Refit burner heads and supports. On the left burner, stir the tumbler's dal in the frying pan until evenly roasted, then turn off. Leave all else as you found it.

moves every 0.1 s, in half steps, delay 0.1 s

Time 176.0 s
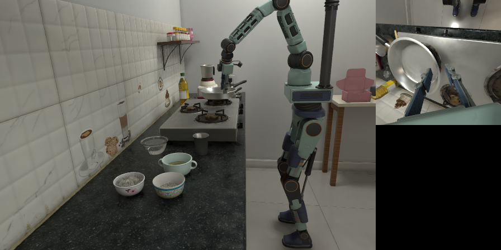C517 R554566666494593536517537409040e629447641

R497550523
R498546520
R498528512
hold
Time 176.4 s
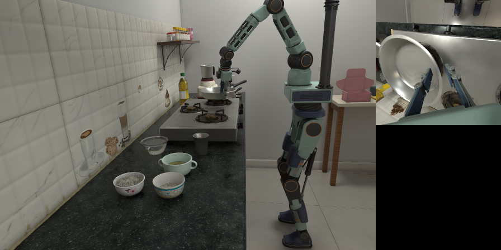C517 R553576671495593537517537409040e621451641

hold
R500498500501500502460
hold
hold
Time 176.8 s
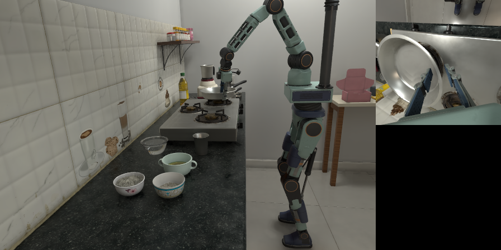C517 R553576671494593537517538409038e621451641

hold
hold
hold
hold
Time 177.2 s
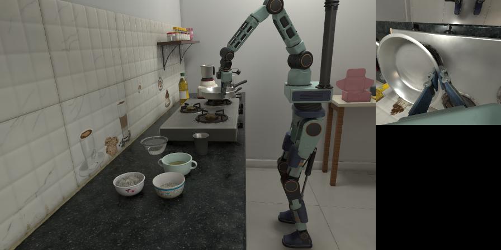C517 R553576671494593537517537409003e621451641

hold
hold
hold
R499484498
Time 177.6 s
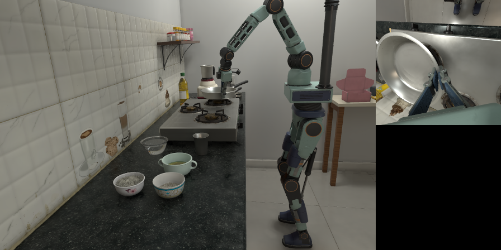C517 R553576671494593536517536408003e621451641

R500468496502500499500
R499452481504496500500
R497454460508490499500
R492464428508486499500
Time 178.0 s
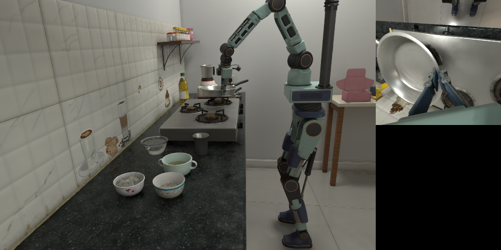C517 R553570668493594533518534408003e625449643

R491482415508486499500
R491494411509486501500
R491498411506486500500
R491496411506486500500
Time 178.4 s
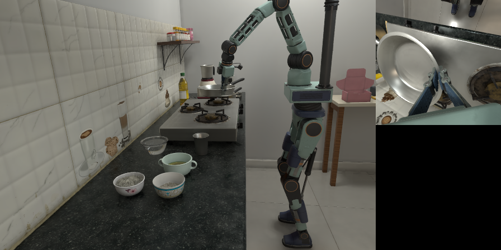C517 R551567650489594533528535411003e627448638

R491496411506486500500
R492496408507486501500
R492496408507486501500
R492496412507486501500
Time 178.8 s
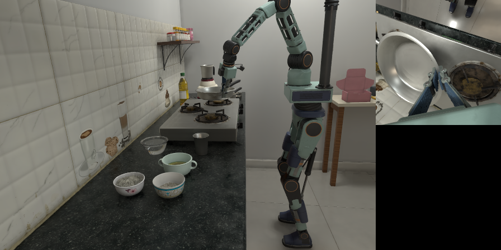C517 R549567630486594532537535414003e626450632

R493498410504486500500
R492496408505486502500
R493496410507486501500
R491496411507486501500
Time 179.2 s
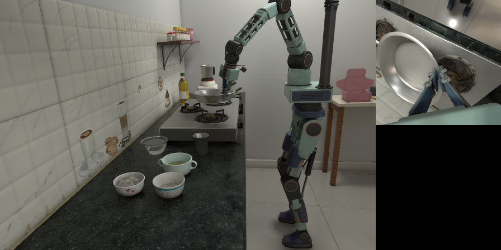C517 R547568610483594530545534418003e624453625

R492496412505486502500
R491496411505484502500
R493498414506486504500
R496508426506488504500
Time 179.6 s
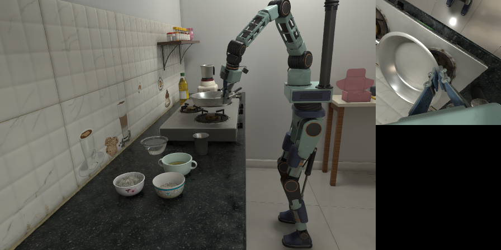C517 R546568591480594528554534423003e622458618

R496520448505492502500
R498534475
R500542496
R503528503508500503500
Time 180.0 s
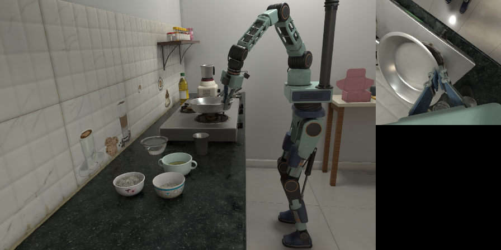C517 R545574581479594526558534426003e619464612

R503510501
hold
hold
R500506500501500502529
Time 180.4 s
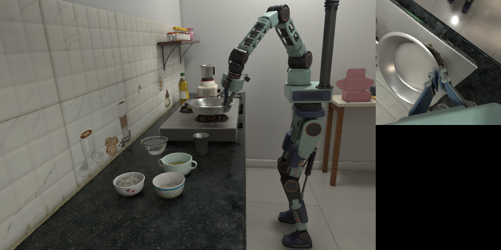C517 R545576581478593529558536427003e618466609

hold
hold
hold
hold
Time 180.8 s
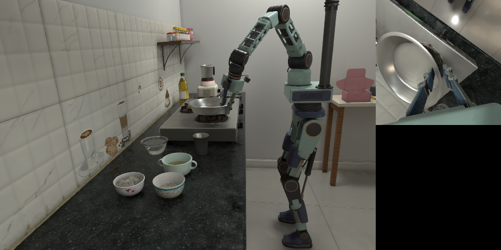C517 R545577581478593530557537427034e618466609

hold
R502484495
R510458487
R514428481502498499500
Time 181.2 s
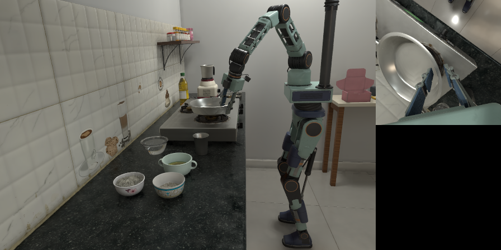C517 R545575581478593530557537427035e618466609

R514408481506492500500
R507406484513484499540
R496410484521474498540
R478436479530466499540
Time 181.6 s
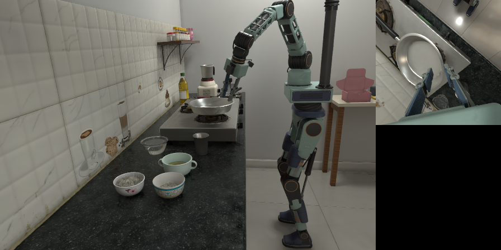C517 R548555577475591533564541435038e624461611

R463472468536458498540
R454496456540452497539
R451502453540452498500
R451502453539452499500
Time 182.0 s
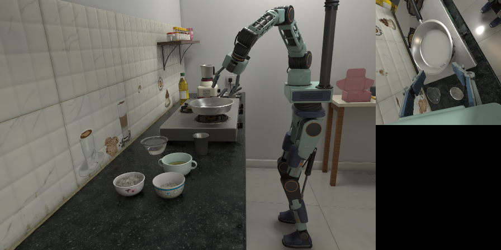C517 R540549570464581546580552471090e622468603

R452500453539452499500
R451500453539452499500
R452500453537452500500
R453500454537452500500
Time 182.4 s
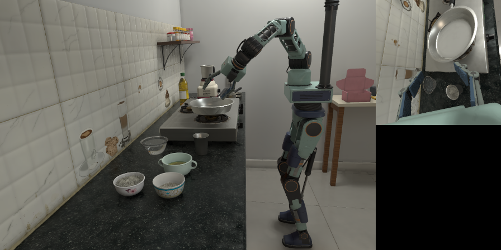C517 R529549559447567552583553516094e619482592

R454500452539452499500
R452504453538452497500
R452506453538450497500
R457520457537450500500
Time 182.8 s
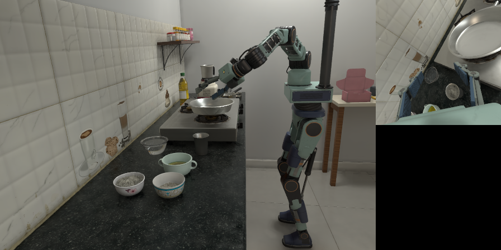C517 R519549549430553548571541558094e619492585

R465546462537452500500
R473572470536454498500
R480592478533456497500
R488604487529462497500
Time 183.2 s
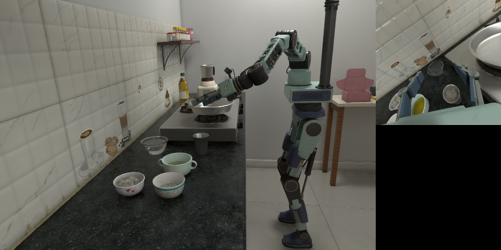C517 R512560541416542534545520587094e620497583

R495608493525466498500
R497596499519474499500
R500580500514480498500
R500552500508486499500
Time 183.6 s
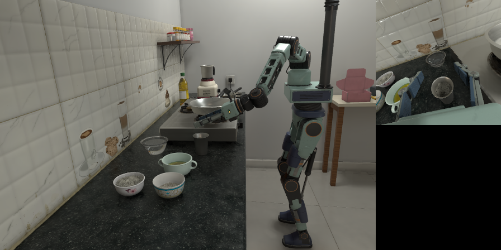C517 R511582540410538522525503597094e620504580

hold
R502504499
hold
hold
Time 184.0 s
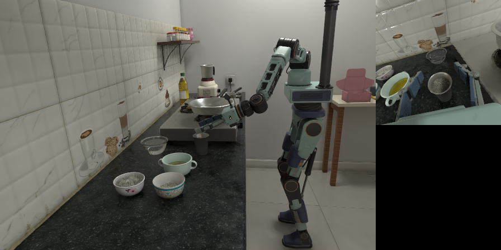C517 R511586540409538518520500598094e621506579

R498524496500502500510
R496550491
R496566491503500501500
R498562496
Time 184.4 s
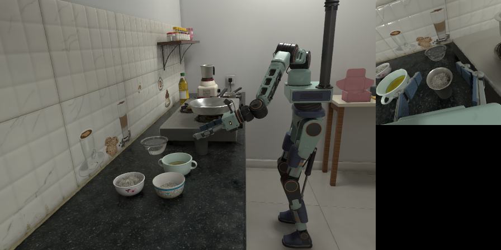C517 R511594538410538520521500598104e620512578

R501558502
R501550502
R500532500
hold
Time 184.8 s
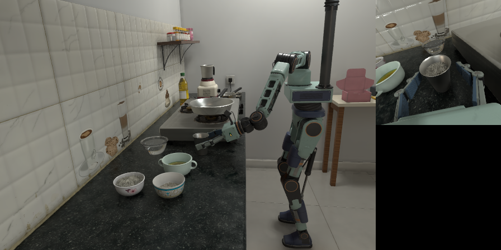C517 R511605539409537520521499598104e619524577

hold
R500500500500500500460
R500500500500500500460
R500500500500500500460
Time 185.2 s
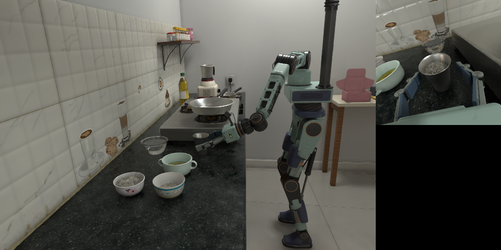C517 R511606538409537520521499598101e619525577

R500498500500500500460
R500500500500500500460
R500500500499500498472
hold
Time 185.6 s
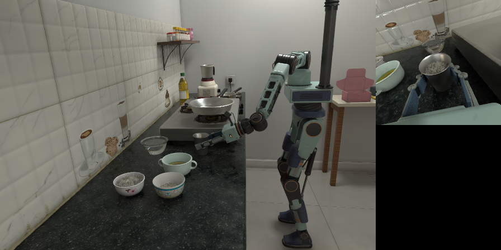C517 R511606538409537520521499598062e619525577

hold
hold
hold
hold
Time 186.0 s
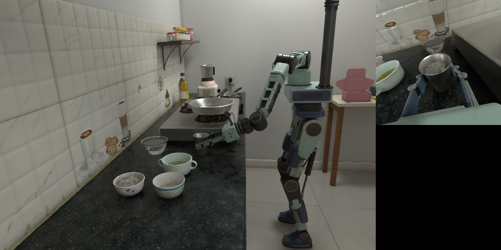C517 R511606539410538520521499598061e619525577

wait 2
R499500498498500501500
hold
R499502498
hold
